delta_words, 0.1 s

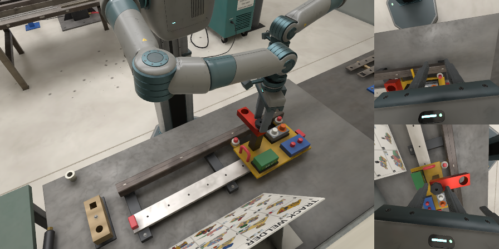R 229 629 543, 0 100 0, -9 0 100, 54. L 305 658 762, 0 100 0, 88 0 48, 50. Base. Camera 835, -4 76 65, 100 5 0

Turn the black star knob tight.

R near 1 tipaway 0 close 40 L right 0 B500500500
